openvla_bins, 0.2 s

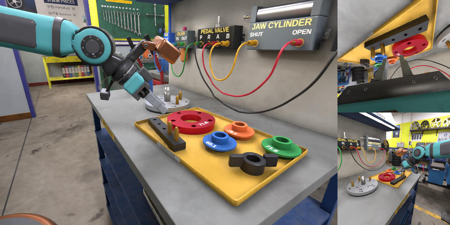R -21 -16 519, 67 63 39, -21 -34 92, 31. Camera 262, 0 -94 -34

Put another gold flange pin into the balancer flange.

126 135 118 128 131 129 73
